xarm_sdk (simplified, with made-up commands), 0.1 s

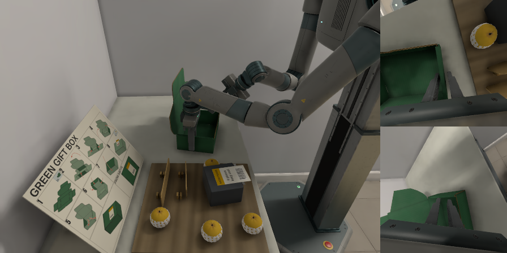R 511 -114 119, 60 -27 -75, -59 50 -64, 22. L 623 73 33, 0 0 -100, 21 98 0, 26. Base. Camera 635 897 689, 0 -83 -56, -100 1 -1
right.set_servo_cartesian([511.3, -114.3, 118.5, -139.7, 8.2, -123.4])
right.set_gripper_position(146)
left.set_servo_cartesian([622.8, 73.4, 33.1, -179.9, -0.1, 167.8])
left.set_gripper_position(171)
base.move(0.0, 0.0, 0.0)

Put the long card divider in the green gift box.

right.set_servo_cartesian([511.3, -114.3, 118.4, -139.6, 8.2, -123.4])
left.set_servo_cartesian([623.1, 72.8, 74.0, -179.9, -0.2, 167.3])
base.move(0.0, -0.1, 0.0)
